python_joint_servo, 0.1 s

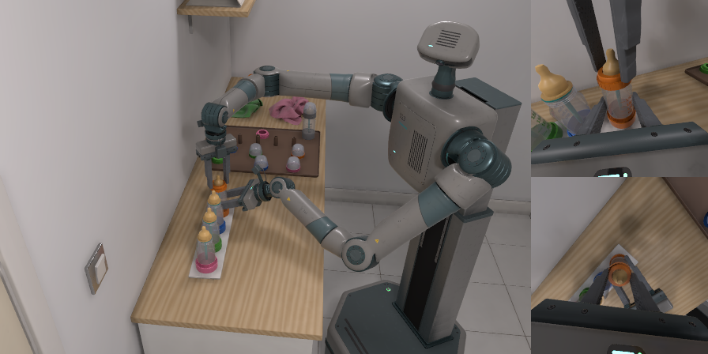R joints 87 43 -85 88 -93 92 -54, 673 -293 143, 1 0 -100, -99 -16 -1, 51. L joints 40 -8 -62 83 -4 -52 38, 677 -296 59, 72 -55 -42, -61 -79 0, 57. Torso joints 744. Base. Camera 1009 1047 1111, -29 -77 -57, -94 35 1
right.servo_j([1.512, 0.748, -1.486, 1.538, -1.621, 1.607, -0.942])
right.gripper.move(0.051)
left.servo_j([0.691, -0.147, -1.084, 1.446, -0.066, -0.901, 0.662])
left.gripper.move(0.057)
torso.move(0.744)
base.move(0.000, 0.000, 0.000)

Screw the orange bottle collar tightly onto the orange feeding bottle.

right.servo_j([1.503, 0.748, -1.476, 1.540, -1.629, 1.613, -0.383])
right.gripper.move(0.047)
left.servo_j([0.690, -0.148, -1.084, 1.445, -0.067, -0.901, 0.663])
left.gripper.move(0.052)
